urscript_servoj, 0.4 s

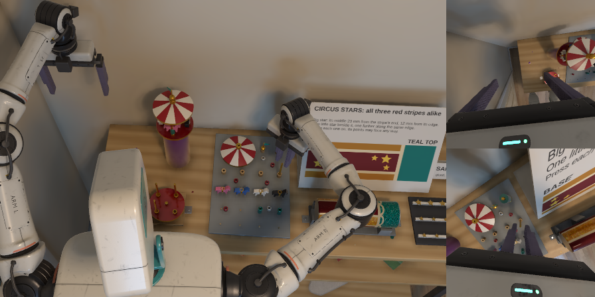R joints 91 54 -92 82 -89 89 -112, 522 -354 117, 0 0 -100, -64 -77 0, 22. L joints 133 14 -132 44 -42 102 -160, 559 215 398, 0 0 -100, 0 -100 0, 128. Torso joints 334. Base. Camera -253 -147 1483, 51 -1 -86, 2 -100 3
servoj([1.5910, 0.9379, -1.6102, 1.4358, -1.5577, 1.5522, -1.9524]) # right
rq_move(212) # right
servoj([2.3225, 0.2381, -2.3122, 0.7684, -0.7260, 1.7878, -2.7983]) # left
rq_move(0) # left
set_torso([0.334])
set_base([0.000, 0.000, 0.0000])

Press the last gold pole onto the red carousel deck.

servoj([1.5498, 0.9337, -1.6193, 1.4280, -1.5747, 1.5074, -1.9476]) # right
set_base([0.000, 0.000, -0.0001])
